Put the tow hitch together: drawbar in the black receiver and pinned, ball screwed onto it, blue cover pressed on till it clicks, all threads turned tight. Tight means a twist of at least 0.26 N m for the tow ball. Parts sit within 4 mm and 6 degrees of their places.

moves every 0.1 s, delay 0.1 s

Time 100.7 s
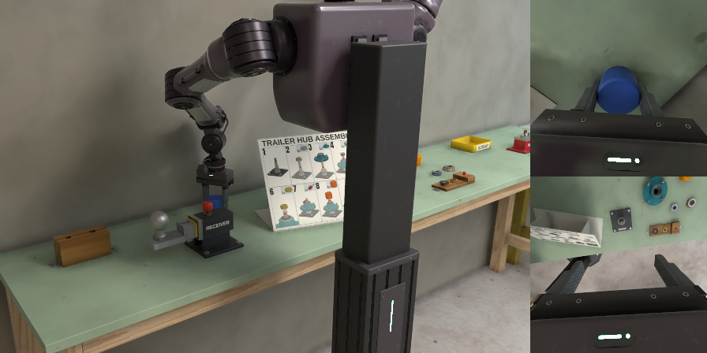C518 R603532702500600500584500554110e622464628 L458660661500600500410500543056e446554597

hold
hold
L499499498
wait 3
L500493497
L499486494
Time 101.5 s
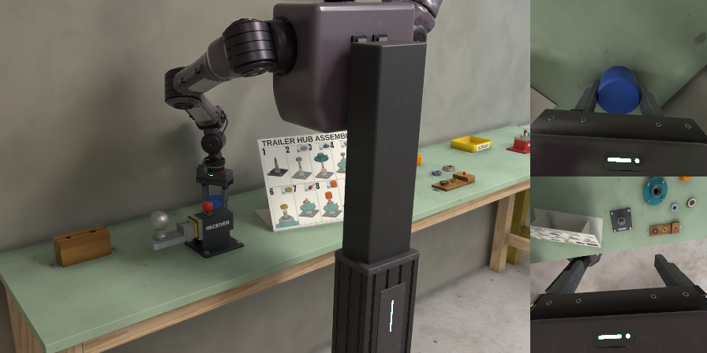C518 R603532702500600500584500554110e622464628 L458660661500600500410500543056e446554597

L495481484500498500500
L491478471500497500500
L488476462500497499500
L487475457500497499500
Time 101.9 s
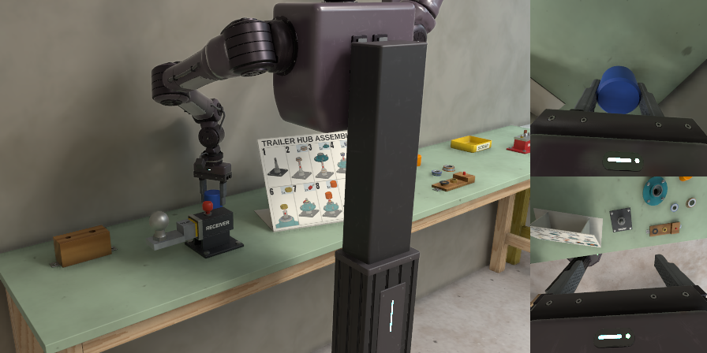C518 R603532702500600500584500554110e622464627 L457654656499600500409500541056e437550590

L487477455500497500500
L487478456500497500500
L487478456499497500500
L487479456499497500500
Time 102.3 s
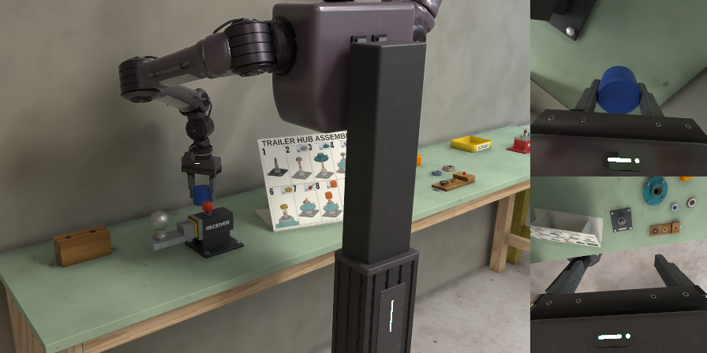C518 R603531701500600500584500554110e622464628 L450642635500600501407499536056e423545572

L487480455499497500500
L486480454500496499500
L486480454500496499500
L486481454500497500500
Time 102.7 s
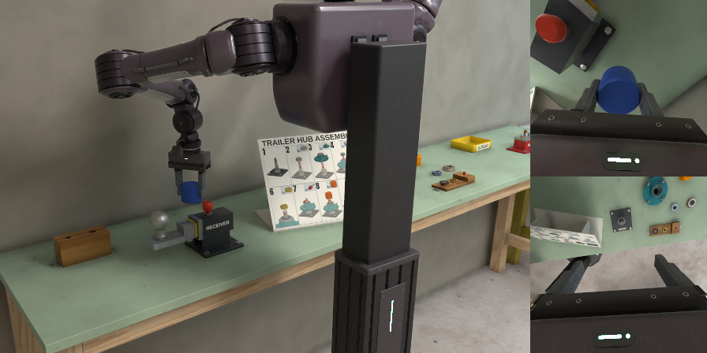C518 R603532702500600500584500554110e622464628 L444633616500600500405500531056e416539552

L486482454500497500500
L486482454499497500500
L487483454499497500500
L487485454500497500500
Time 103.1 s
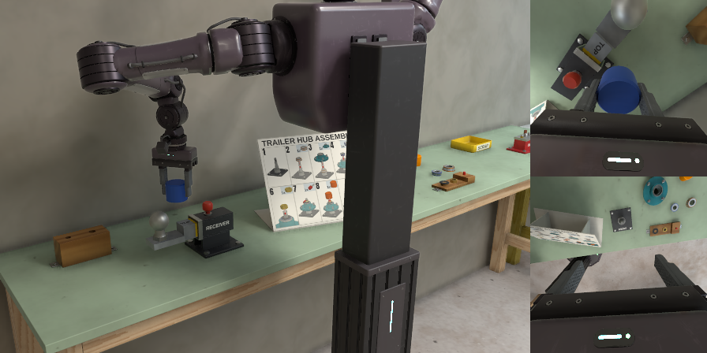C518 R603532701500600500584500554110e622464628 L438626598500600501404500527056e416533529

L487490456500497500500
L488495460500497500500
L492502473
L496506486499499500500
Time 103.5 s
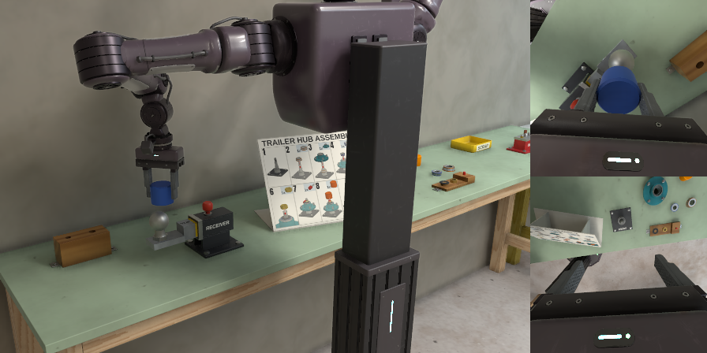C518 R603531701500600500584500554110e622464628 L431620577500600501402500522056e423527507

L499505494
hold
hold
hold
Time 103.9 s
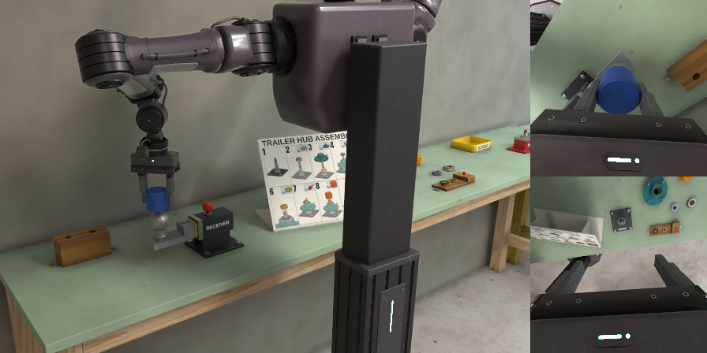C518 R603532702500600500584500554110e622464628 L430622573500600500402500521056e425526505

hold
hold
L500500500
L500500501
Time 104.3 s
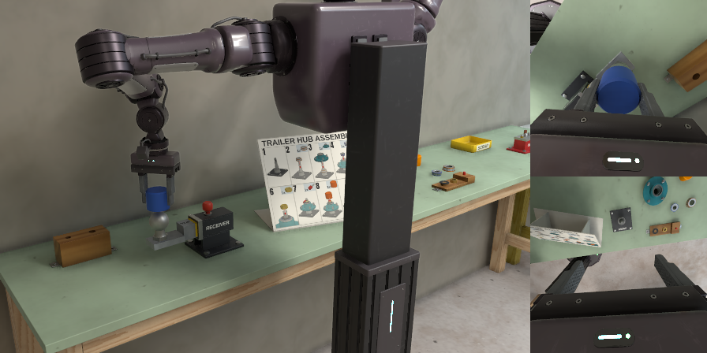C518 R603531701500600500584500554110e622464628 L430622573500600500402500521056e425526505

hold
hold
hold
L501506499
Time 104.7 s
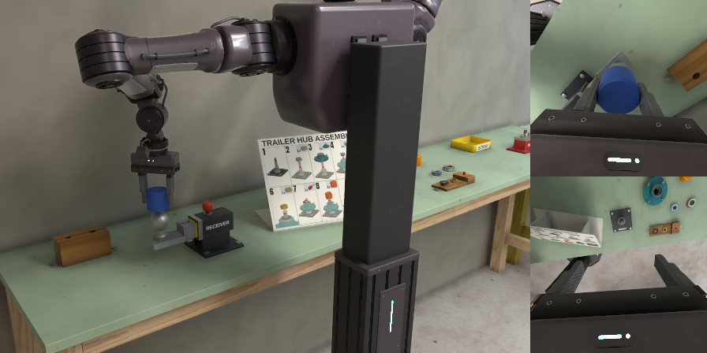C518 R603532701500600500584500554110e622464628 L430622573500600500402500521056e425526505

L500513500501500500500
L500518500
L500521500
L500522500
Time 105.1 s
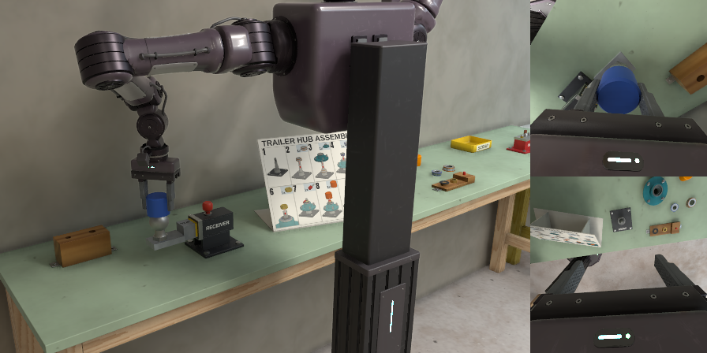C518 R603531701500600500584500554110e622464628 L430628573500600500402500521056e424527507

L501520500
L501516499
L501512499
L501508499
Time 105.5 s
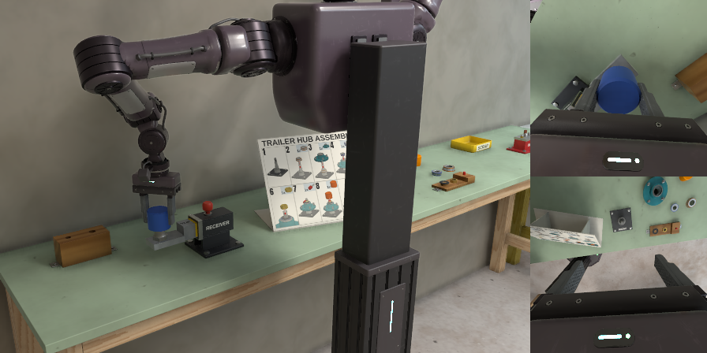C518 R603532701500600500584500554110e622464628 L430636574500600500402500521056e422529510

L501511499
L501514498
L501516498
hold
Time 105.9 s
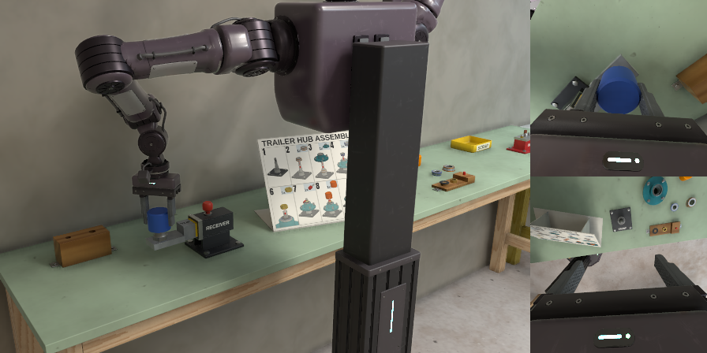C518 R604532701500600500584500554110e622464628 L430637574500600501402500521056e422530510

hold
hold
L501513498
L501510498
L501507498
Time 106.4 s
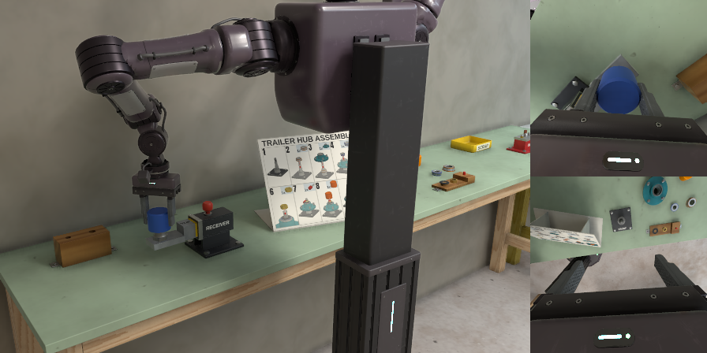C518 R604532701500600500584500554110e622464628 L430637574500600501402500521056e422530510

L501503498
L501500499
L501497499
L501496499
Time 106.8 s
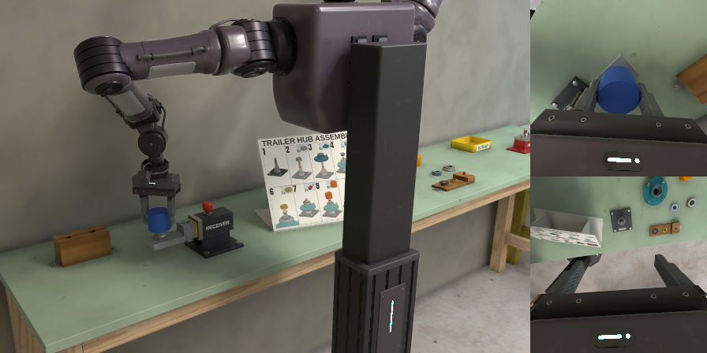C518 R603532702500600500584500554110e622464628 L430637574500600501402500521056e422530510

hold
hold
L501498499500500500520
L501500499
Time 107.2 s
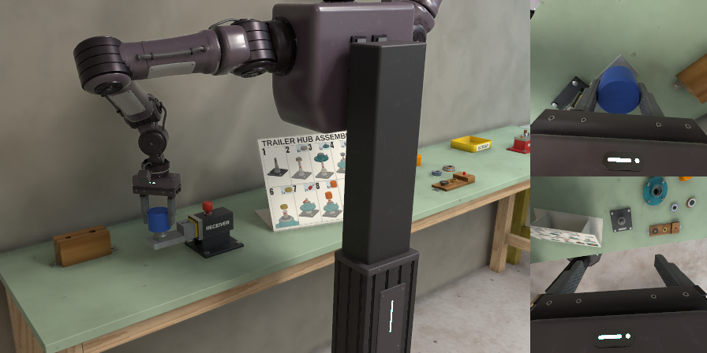C518 R603531701500600500584500554110e622464628 L430637574500600500402500521056e422529510

hold
L501498499
L500494499
L500487499
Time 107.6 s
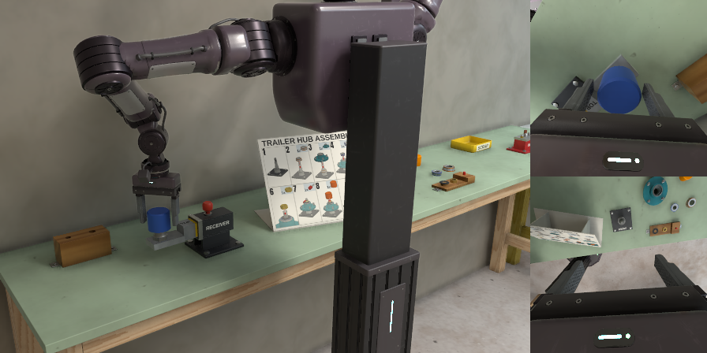C518 R603531701500600500584500554110e622464628 L430636574500600501402500521076e422529510

L501476499
L500467499
L501463499
L501464499
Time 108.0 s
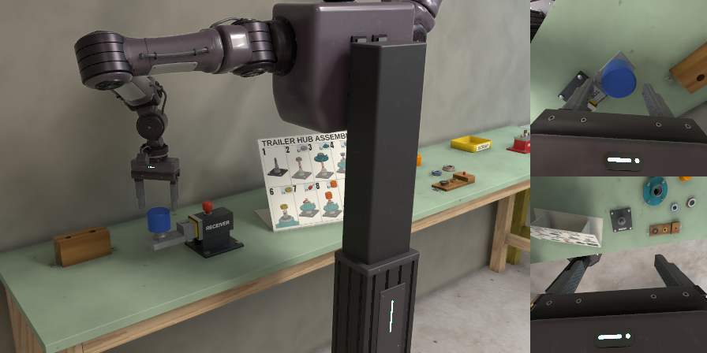C518 R603531701500600500584500554110e622464628 L430624574500600501402500521076e424527506

L500472499
L500483499
L500492499
hold
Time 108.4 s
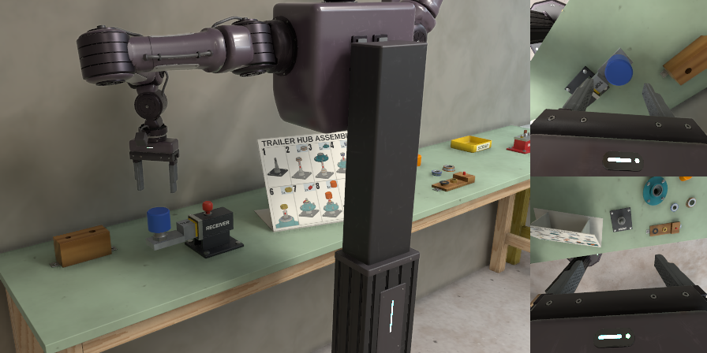C518 R603531701500600500584500554110e622464628 L430614573500600501402500521076e426525503

L501500499
hold
hold
hold
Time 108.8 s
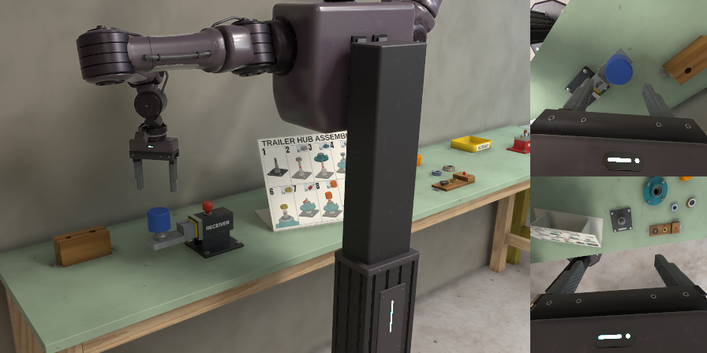C518 R603531701500600500584500554110e622464628 L430614574500600500402500521076e426525503

hold
hold
hold
hold
